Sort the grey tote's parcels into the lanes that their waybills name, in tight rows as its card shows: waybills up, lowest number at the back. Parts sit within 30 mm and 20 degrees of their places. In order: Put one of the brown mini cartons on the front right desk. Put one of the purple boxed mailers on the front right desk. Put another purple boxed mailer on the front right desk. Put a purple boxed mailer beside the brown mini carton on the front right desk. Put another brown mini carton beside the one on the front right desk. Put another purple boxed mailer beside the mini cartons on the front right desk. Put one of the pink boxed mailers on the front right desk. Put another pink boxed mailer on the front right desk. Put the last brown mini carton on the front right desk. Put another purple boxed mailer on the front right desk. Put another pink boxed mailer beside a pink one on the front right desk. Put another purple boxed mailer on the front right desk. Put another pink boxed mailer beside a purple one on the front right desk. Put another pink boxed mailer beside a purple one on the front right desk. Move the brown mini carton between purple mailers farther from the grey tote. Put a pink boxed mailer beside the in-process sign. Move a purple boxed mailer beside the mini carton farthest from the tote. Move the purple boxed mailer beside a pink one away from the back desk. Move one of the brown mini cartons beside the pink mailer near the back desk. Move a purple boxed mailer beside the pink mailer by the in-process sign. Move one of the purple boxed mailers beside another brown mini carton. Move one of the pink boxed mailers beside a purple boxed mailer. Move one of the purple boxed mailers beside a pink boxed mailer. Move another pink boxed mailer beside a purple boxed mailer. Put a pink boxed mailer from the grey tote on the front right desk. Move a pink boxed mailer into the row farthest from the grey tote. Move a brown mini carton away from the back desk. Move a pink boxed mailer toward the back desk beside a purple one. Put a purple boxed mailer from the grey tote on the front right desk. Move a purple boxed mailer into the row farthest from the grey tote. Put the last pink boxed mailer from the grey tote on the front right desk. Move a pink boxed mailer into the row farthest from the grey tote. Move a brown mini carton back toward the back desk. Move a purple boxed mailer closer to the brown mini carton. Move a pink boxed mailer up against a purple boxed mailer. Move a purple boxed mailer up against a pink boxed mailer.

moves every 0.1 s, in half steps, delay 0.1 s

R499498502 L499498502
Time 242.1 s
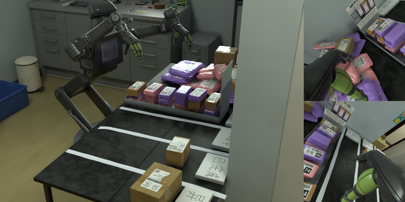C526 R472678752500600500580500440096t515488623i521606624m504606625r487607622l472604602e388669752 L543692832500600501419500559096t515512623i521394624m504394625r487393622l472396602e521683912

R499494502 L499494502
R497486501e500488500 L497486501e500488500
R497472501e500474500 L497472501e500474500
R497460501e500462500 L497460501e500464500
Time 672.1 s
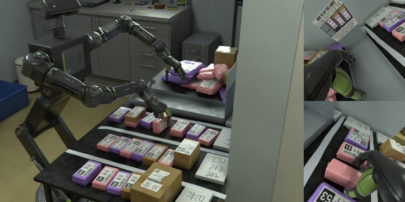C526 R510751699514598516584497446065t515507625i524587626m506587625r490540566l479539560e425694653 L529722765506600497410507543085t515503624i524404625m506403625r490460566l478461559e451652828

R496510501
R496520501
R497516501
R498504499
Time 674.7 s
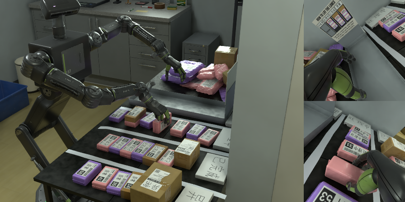C526 R510754699514598516584497446034t515521624i523570625m506570625r490540561l479540555e424696654 L529721765506600497410507544085t515503624i524404625m506403625r490460566l478461559e451652828

R496494499r500501497l500500498
R496478499
R498456499r500501498l500501498e510478491
R498434499e513468487
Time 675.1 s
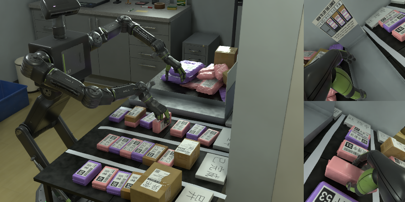C526 R510752699514598516584497446034t515521624i523570625m506570625r490541558l479540553e425694653 L529722765506600497410507544085t515503624i524404625m506403625r490460566l478461559e451652828

R496418499e513464486
R496414501r499501499l500501499e513464487
R497424501e512460489
R498452499e510468495
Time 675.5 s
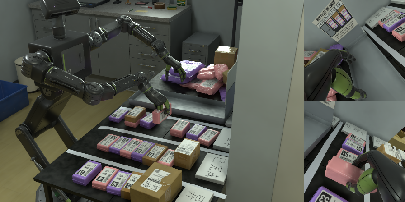C526 R510734699514598516584497446034t515521624i523570625m506570625r490542557l478542552e427686649 L529722765506600497410507544085t515503624i524404625m506403625r490460566l478461559e451652828

Rr500502499 L498496499
hold
hold
B499500500
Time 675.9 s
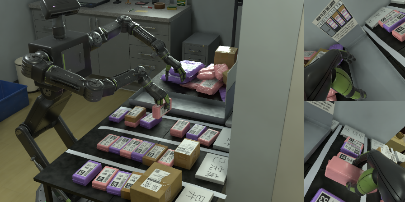C526 R510732699514598516584497446034t515521624i523570625m506570625r490543556l478542551e428684649 L530721765506600497410507543085t515503624i524404625m506403625r490460566l478461559e451652828

B491503503
R496496501 B477507508
B462511513
B453514517
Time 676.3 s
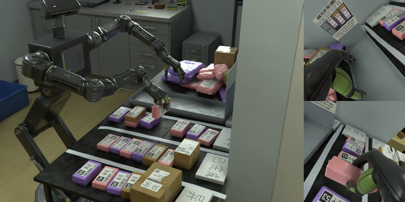C526 R505732708513598516585498447034t515521624i523570625m506570625r490543556l478542551e423684657 L523722774506600497409506542085t515503624i524404625m506403625r490460566l478461559e442651836

B450515518
B455513516
B466510511
B482505506
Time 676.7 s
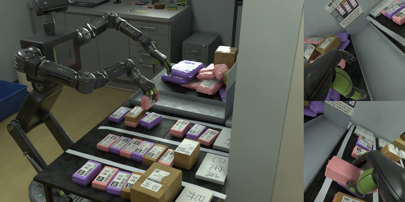C526 R491731730513598516587496451034t515521624i523570625m506570625r490543556l478542551e412684674 L506721797507600496408508537085t515503624i524404625m506403625r490460566l478461559e424653854

hold
hold
hold
hold
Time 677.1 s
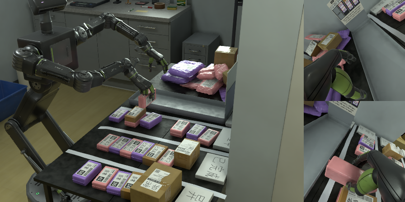C526 R491732729512598517587497451034t515521624i523570625m506570625r490543556l478542551e411684674 L505722797506600497407507537085t515503624i524404625m506403625r490460566l478461559e422653854

hold
hold
hold
hold
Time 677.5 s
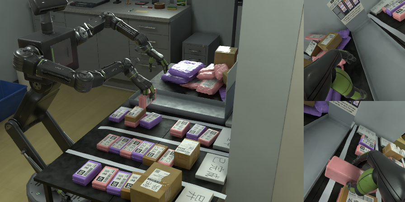C526 R490731731513598516588497452034t515521624i523570625m506570625r490543556l478542551e412684675 L504721798506600497407507537085t515503624i524404625m506403625r490460566l478461559e422652855

hold
R493496495
R476494477498500495500
R459492452495500490500
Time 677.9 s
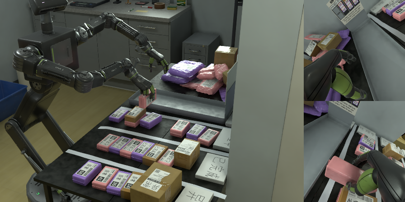C526 R489732730513598516587497452034t515521624i523570625m506570625r490543556l478542551e411685671 L505721798506600497407507537085t515503624i524404625m506403625r490460566l478461559e422652855

R445492428494498487500
R436492415494498487500e462506402
R431492411492500487500e456500402
R431490411491500484500e449500408
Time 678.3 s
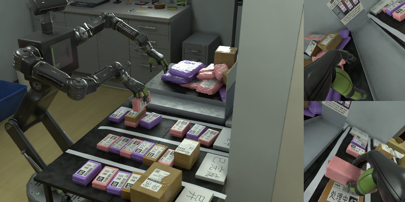C526 R478730714522597512587486453034t515521624i523570625m506570625r490543556l478542551e403687651 L505721798506600497407507537085t515503624i524404625m506403625r490460566l478461559e422652854

R431490413491498484500e440502411
R431492411492498487500e431500413
R430496410492498487500e426496419
R430498410493500485500e417496423
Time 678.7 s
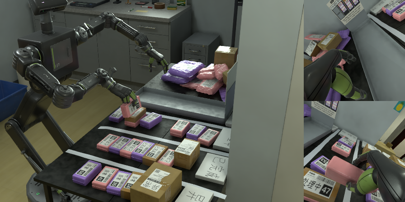C526 R462729692535594506585471455034t515521624i523570625m506570625r490543556l478542551e388687632 L505721798506600497407507537085t515503624i524404625m506403625r490460566l478461559e422652855

R431504411493500485500e410496431
R433508411492500487500e402494434
R433512411492498487500e394494444
R431514411493498485500e386488450
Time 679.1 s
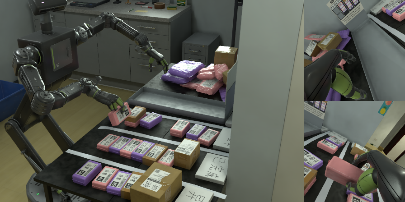C526 R450730675544590501582461457034t515521624i523570625m506570625r490543556l478542551e366686617 L504721798506600497407507537085t515503624i524404625m506403625r490460566l478461559e422653854

R431516411493500485500e383486459
R433516413493500485500e383482470
R433516413491500484500e384476479
R434516409491500484500e386472488
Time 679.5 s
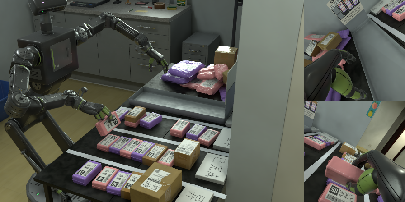C526 R436733656554584497577450460034t515521624i523570625m506570625r490543556l478542551e341681610 L504721798506600497407507537085t515503624i524404625m506403625r490460566l478461559e422652854

R434516409493500485500e394468495
R433514411493498485500e404466503
R433516411493498485500e419468508
R433520411491500484500e435472509
